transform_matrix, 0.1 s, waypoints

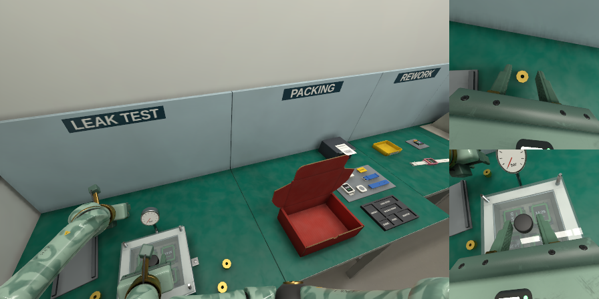R 384 95 96, 73 0 -69, -1 -100 0, 46. L 630 212 58, 67 -7 -74, -9 -100 1, 46. Base. Camera 119 -27 678, 74 -25 -63, -32 -95 0
right matrix: 0.688 -0.005 0.726 0.384 -0.005 -1.000 -0.002 0.095 0.726 -0.003 -0.688 0.096; gripper: 0.046
left matrix: 0.739 -0.093 0.667 0.630 -0.065 -0.996 -0.068 0.212 0.671 0.007 -0.742 0.058; gripper: 0.046
base: 0.000 0.000 0.000

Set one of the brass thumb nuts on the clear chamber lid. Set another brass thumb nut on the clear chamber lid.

right matrix: 0.690 0.001 0.724 0.384 -0.001 -1.000 0.002 0.095 0.724 -0.002 -0.690 0.110
left matrix: 0.741 -0.093 0.665 0.630 -0.065 -0.996 -0.068 0.212 0.668 0.007 -0.744 0.058
